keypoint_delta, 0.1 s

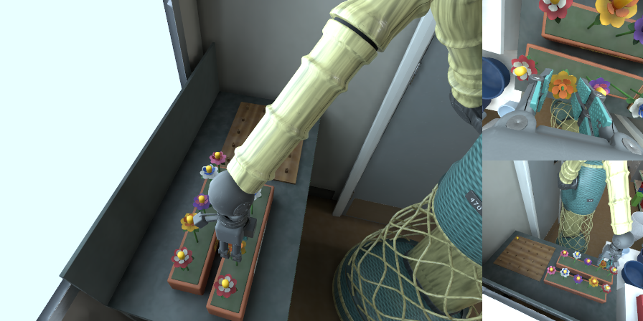R -28 689 294, -1 100 0, 29 1 96, 46. Base. Camera 912, -1 78 63, 100 2 0

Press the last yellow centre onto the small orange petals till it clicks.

R501488502 B500500500
